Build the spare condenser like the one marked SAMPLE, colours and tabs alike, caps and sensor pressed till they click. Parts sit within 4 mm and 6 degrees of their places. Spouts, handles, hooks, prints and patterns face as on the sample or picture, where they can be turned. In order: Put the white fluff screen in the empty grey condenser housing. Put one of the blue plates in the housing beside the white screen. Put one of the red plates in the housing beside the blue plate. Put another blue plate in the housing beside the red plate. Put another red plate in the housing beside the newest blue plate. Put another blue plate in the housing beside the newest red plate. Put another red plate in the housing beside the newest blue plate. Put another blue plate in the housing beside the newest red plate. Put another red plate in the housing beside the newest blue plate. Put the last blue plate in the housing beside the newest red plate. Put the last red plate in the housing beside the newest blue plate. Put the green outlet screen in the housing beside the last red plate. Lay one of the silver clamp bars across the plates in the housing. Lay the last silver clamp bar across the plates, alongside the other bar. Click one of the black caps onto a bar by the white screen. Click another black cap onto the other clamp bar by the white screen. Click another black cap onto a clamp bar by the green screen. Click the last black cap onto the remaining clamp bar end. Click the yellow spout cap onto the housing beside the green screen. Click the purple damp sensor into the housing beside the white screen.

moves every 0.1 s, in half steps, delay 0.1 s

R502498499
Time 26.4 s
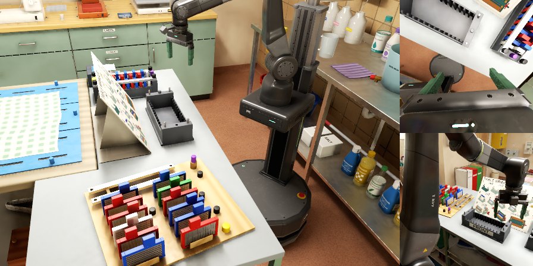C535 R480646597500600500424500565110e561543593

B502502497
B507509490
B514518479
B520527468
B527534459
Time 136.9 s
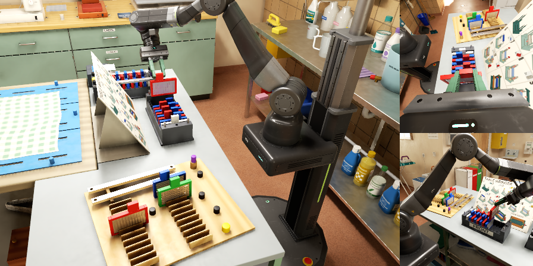C535 R461648561525565428405500468029e516569555

hold
R503498499498500499500
hold
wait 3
R503498497
R504498495
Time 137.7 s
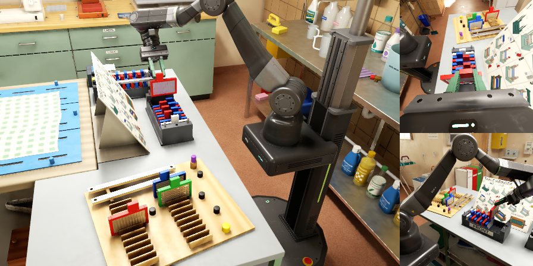C535 R461648561525564427405500468029e515570555

hold
hold
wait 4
R503506499502500501500
R504516499
R503538499502502501500
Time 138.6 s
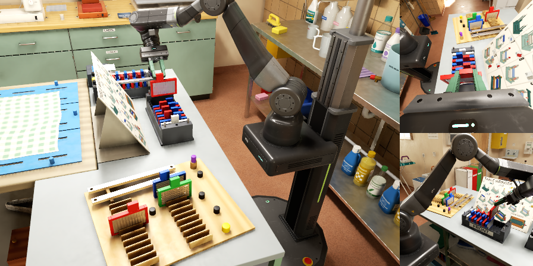C535 R461649561525564428405500467029e515570555

R503558499
R503568499
R503570499
R503566499
R503556499
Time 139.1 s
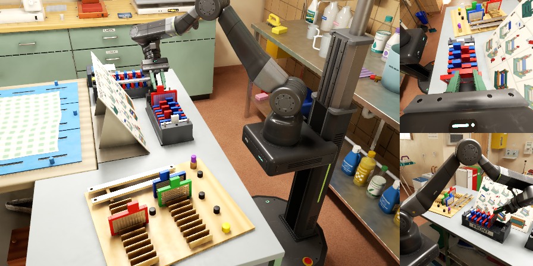C535 R461666561524565428405500468029e510576558

R503540499
R503528499
R503516499
hold
R503500499
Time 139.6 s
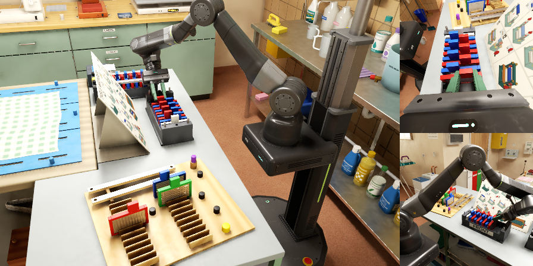C535 R461675561524565428405500468029e507580559

hold
hold
R503500499500500500513
hold
hold
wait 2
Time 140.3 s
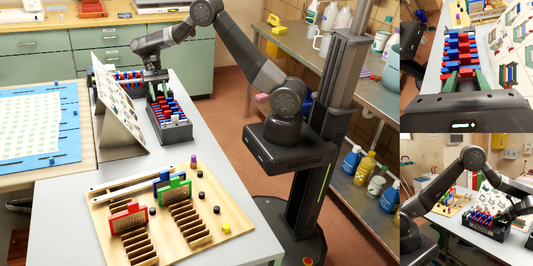C535 R461675561525565428405501468042e507580559

hold
R503490499
R503476499
R504462495
R504452489502500501500
R505458472504498501500
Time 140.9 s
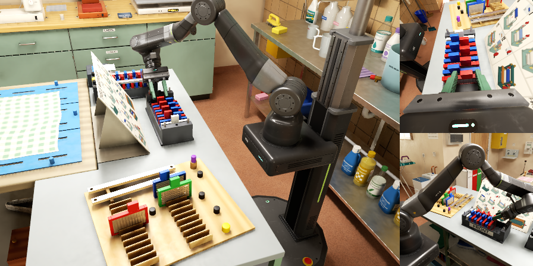C535 R461670560524565428405501468042e510576557

R510476446507498504500
R512492420511498504500
R514498395517498506500
R515502381521498507500
R517502375524496510500
